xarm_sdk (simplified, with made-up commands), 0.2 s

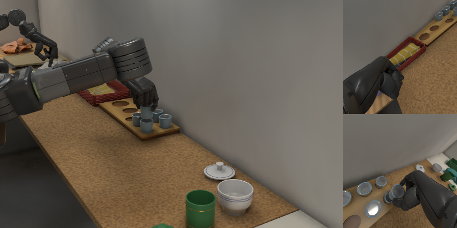R 536 -233 112, 21 6 -98, 30 -95 0, 23, tips 15 20 124, 15 71 125, 6 45 62, -10 43 56, -22 42 51. L 540 355 152, -5 -9 -99, -90 44 0, 0, tips 21 -44 81, 17 -48 125, 6 -43 74, -10 -40 66, -22 -39 60. Base. Camera -392 -1237 602, 68 65 -35, 69 -72 0
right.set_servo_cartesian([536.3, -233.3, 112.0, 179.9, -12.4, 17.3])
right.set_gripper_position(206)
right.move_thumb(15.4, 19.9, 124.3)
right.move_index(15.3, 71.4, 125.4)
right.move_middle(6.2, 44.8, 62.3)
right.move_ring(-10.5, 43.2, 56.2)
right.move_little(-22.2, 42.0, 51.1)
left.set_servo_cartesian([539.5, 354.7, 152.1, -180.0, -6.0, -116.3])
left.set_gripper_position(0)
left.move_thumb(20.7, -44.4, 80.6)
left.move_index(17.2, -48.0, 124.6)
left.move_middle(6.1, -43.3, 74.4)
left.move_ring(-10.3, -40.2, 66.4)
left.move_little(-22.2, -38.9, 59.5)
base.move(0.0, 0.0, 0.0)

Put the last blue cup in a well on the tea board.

right.set_servo_cartesian([547.8, -194.0, 112.0, 180.0, -12.5, 17.4])
right.set_gripper_position(70)
right.move_thumb(16.1, 31.3, 122.4)
right.move_index(16.7, 59.5, 123.1)
right.move_middle(6.2, 44.9, 62.2)
right.move_ring(-10.8, 42.7, 55.6)
right.move_little(-21.8, 42.0, 51.2)
left.move_thumb(20.7, -44.5, 80.6)
left.move_index(17.3, -48.3, 124.2)
left.move_ring(-10.3, -40.2, 66.3)
left.move_little(-22.1, -38.9, 59.5)
